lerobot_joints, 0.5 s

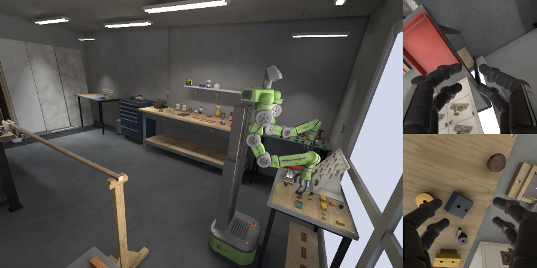R joints -13 -14 36 88 130 147 28, 410 -78 52, -7 14 -99, -32 93 16, 78, tips 18 -51 146, 18 43 145, -18 46 146, -18 -43 145. L joints 38 -3 73 44 118 151 -43, 441 476 176, 0 0 -100, 54 84 0, 26, tips 18 21 146, 18 -21 147, -18 -21 147, -18 21 147. Torso joints 831. Base. Camera 278 -1432 766, -44 84 -32, 87 49 8
{"right_j1.pos": -13.4, "right_j2.pos": -13.7, "right_j3.pos": 36.3, "right_j4.pos": 88.0, "right_j5.pos": 130.2, "right_j6.pos": 147.3, "right_j7.pos": 28.5, "right_grip.pos": 62, "right_thumb_x.pos": 18.3, "right_thumb_y.pos": -50.7, "right_thumb_z.pos": 146.4, "right_index_x.pos": 18.4, "right_index_y.pos": 43.5, "right_index_z.pos": 144.9, "right_middle_x.pos": -18.4, "right_middle_y.pos": 46.2, "right_middle_z.pos": 146.1, "right_ring_x.pos": -18.4, "right_ring_y.pos": -43.4, "right_ring_z.pos": 144.9, "left_j1.pos": 37.7, "left_j2.pos": -3.4, "left_j3.pos": 73.2, "left_j4.pos": 43.7, "left_j5.pos": 117.8, "left_j6.pos": 150.5, "left_j7.pos": -42.9, "left_grip.pos": 20, "left_thumb_x.pos": 18.4, "left_thumb_y.pos": 21.0, "left_thumb_z.pos": 146.3, "left_index_x.pos": 18.4, "left_index_y.pos": -20.6, "left_index_z.pos": 146.7, "left_middle_x.pos": -18.4, "left_middle_y.pos": -20.6, "left_middle_z.pos": 146.7, "left_ring_x.pos": -18.4, "left_ring_y.pos": 20.6, "left_ring_z.pos": 146.7, "t1.pos": 831.1, "forward.pos": 0.0, "left.pos": 0.0, "turn_left.pos": 0.0}

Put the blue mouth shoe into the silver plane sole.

{"right_j1.pos": -14.8, "right_j2.pos": -10.0, "right_j3.pos": 28.8, "right_j4.pos": 93.3, "right_j5.pos": 125.8, "right_j6.pos": 148.9, "right_j7.pos": 68.6, "right_grip.pos": 42, "right_thumb_x.pos": 18.4, "right_thumb_y.pos": -34.8, "right_thumb_z.pos": 135.4, "right_index_x.pos": 18.4, "right_index_y.pos": 33.2, "right_index_z.pos": 131.5, "right_middle_x.pos": -18.4, "right_middle_y.pos": 32.7, "right_middle_z.pos": 131.8, "right_ring_x.pos": -18.4, "right_ring_y.pos": -33.0, "right_ring_z.pos": 131.5, "left_j1.pos": 37.7, "left_j2.pos": -3.4, "left_j3.pos": 73.2, "left_j4.pos": 43.7, "left_j5.pos": 117.8, "left_j6.pos": 150.5, "left_j7.pos": -43.0, "left_grip.pos": 20, "left_thumb_x.pos": 18.4, "left_thumb_y.pos": 21.1, "left_thumb_z.pos": 146.3, "left_index_x.pos": 18.4, "left_index_y.pos": -21.0, "left_index_z.pos": 146.8, "left_middle_x.pos": -18.4, "left_middle_y.pos": -21.0, "left_middle_z.pos": 146.8, "left_ring_x.pos": -18.4, "left_ring_y.pos": 20.9, "left_ring_z.pos": 146.8, "t1.pos": 831.1, "forward.pos": -0.1, "left.pos": 0.0, "turn_left.pos": 0.0}
